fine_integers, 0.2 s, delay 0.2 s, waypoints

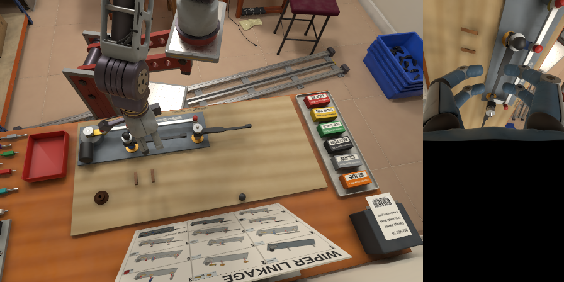R 225 -525 910, 0 0 -100, -54 84 0, 30, tips 18 -23 130, 18 23 131, -18 23 131, -18 -23 131. Base. Camera 405 -813 1508, 0 46 -89, 99 11 5
22474,-52500,90968,8825,-30134,-23,3024,1841,-2293,13041,1842,2330,13060,-1842,2292,13101,-1842,-2319,13060,0,0,0

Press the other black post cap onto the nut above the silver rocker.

33978,-55967,89346,12037,-29023,44,3060,1840,-2288,13042,1842,2318,13068,-1842,2301,13092,-1842,-2330,13052,-11,-33,10
